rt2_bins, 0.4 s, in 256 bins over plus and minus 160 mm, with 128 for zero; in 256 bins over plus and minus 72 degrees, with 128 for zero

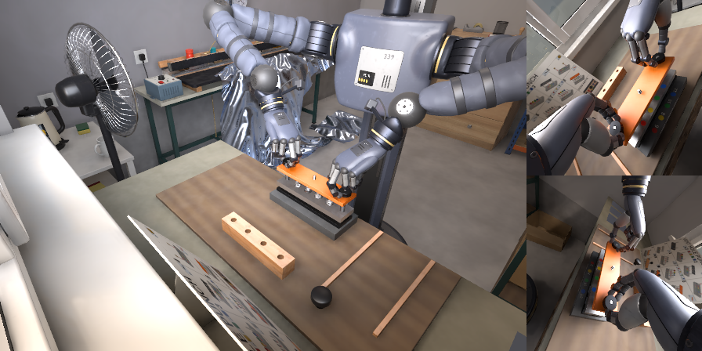R 445 -102 136, 0 0 -100, 45 89 0, 21, tips 14 29 124, 24 66 125, 6 64 124, -10 41 57, -22 41 51. L 477 82 135, 0 1 -100, -77 63 1, 22, tips 16 -29 124, 23 -64 125, 6 -66 125, -10 -41 57, -21 -40 52. Base. Camera 1083 280 596, -67 -48 -57, -58 81 -1

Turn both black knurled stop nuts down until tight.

0 127 128 128 128 128 89 238 128 129 127 127 127 127 128 128 128 127 129 127 128 128 128 128 128 128 128 128 90 238 128 124 126 128 129 128 128 129 128 128 128 128 128 128 128 128 128 128
